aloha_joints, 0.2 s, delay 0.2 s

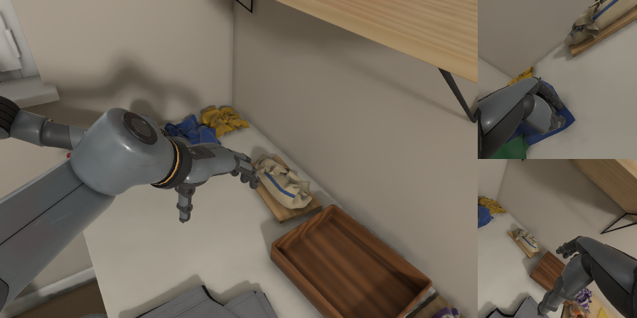R joints 57 92 -75 139 32 -42 71, 522 -173 348, 17 6 -98, 93 33 18, 96, tips 18 -13 122, 29 105 124, 6 107 124, -18 107 121. L joints 5 22 -24 79 -9 -48 54, 565 285 17, 2 1 -100, -95 -32 -2, 11, tips 16 -33 124, 25 -61 125, 6 -60 125, -14 -61 121. Torso joints 795. Camera 405 -538 740, 31 70 -64, 92 -38 3
[0.085, 0.384, -0.426, 1.387, -0.150, -0.845, 0.939, 0.11, 0.016, -0.033, 0.124, 0.025, -0.061, 0.125, 0.006, -0.060, 0.125, -0.014, -0.061, 0.121, 1.000, 1.608, -1.317, 2.418, 0.560, -0.725, 1.232, 1.00, 0.018, -0.013, 0.122, 0.029, 0.105, 0.124, 0.006, 0.107, 0.124, -0.018, 0.107, 0.121, 0.795]

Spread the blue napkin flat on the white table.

[0.067, 0.352, -0.452, 1.410, -0.191, -0.851, 0.949, 0.14, 0.018, -0.031, 0.125, 0.025, -0.061, 0.125, 0.006, -0.061, 0.125, -0.014, -0.061, 0.121, 1.001, 1.607, -1.317, 2.417, 0.562, -0.725, 1.232, 1.00, 0.017, -0.013, 0.122, 0.029, 0.107, 0.124, 0.006, 0.107, 0.124, -0.018, 0.107, 0.121, 0.795]
